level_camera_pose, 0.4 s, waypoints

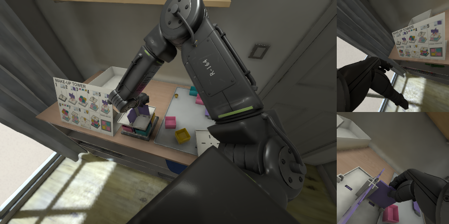R -139 428 419, 5 98 18, 28 -18 94, 0, tips 12 36 104, 20 45 105, 6 46 105, -8 36 47, -18 35 43. L -485 280 115, 0 100 0, 61 0 -79, 81, tips 13 10 103, 18 -89 104, 3 -90 105, -11 -90 102, -24 -88 86. Base. Head -38 49. Camera 647, 0 75 66, 100 0 0
R465607355505598518528482594000t500500500i500500500m500500500r500500500l500500500 L379570279500600500561500421081t500500500i500500500m500500500r500500500l500500500 B500500500 E500500

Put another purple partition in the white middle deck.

R465612355505598518528482594000t506539472i494477486m497477484
